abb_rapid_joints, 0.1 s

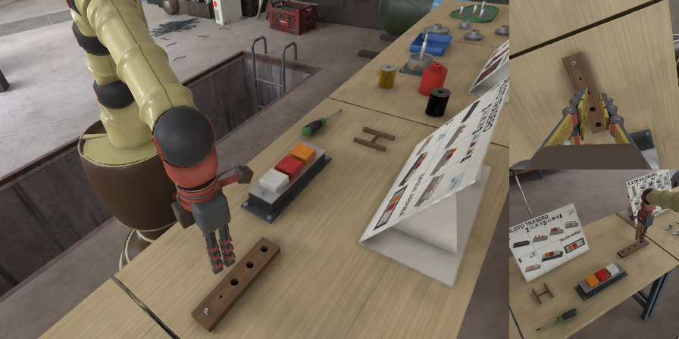R joints 20 27 19 67 1 66 87, 683 -238 99, 1 1 -100, -95 30 0, 22. Torso joints 73. Base. Camera 1005 -461 628, -51 56 -65, 78 62 -8
MoveAbsJ [20.3,27.3,19.0,67.2,0.5,66.0,86.9], vmax, fine, tool0;
g_MoveTo 21.9;
Set_torso [72.7];
Set_base [0.0,0.0,0.0];

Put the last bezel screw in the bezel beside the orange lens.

MoveAbsJ [23.5,33.0,16.9,61.3,0.5,68.0,71.3], vmax, fine, tool0;
Set_base [0.0,0.1,0.0];
